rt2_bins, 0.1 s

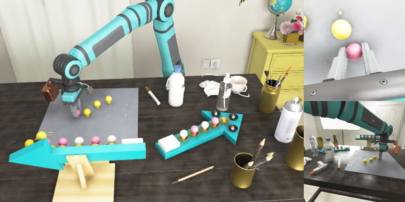R 720 -267 31, 0 0 -100, 98 18 0, 27. Camera 1551 369 834, -75 -27 -60, -33 94 0

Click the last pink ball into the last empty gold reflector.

0 128 128 134 128 128 128 206
